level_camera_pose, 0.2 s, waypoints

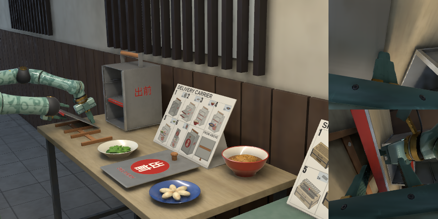R -547 586 2190, 80 32 51, 27 -95 17, 55. L -416 659 2249, 36 93 5, 84 -35 41, 0. Base. Camera 680, -1 26 97, 100 3 0
R363646797580532551527405517055 L396665812536593505584465541000 B500500500

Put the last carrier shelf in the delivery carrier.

R363647797580532551527405518015 L396667812535594505585466541000
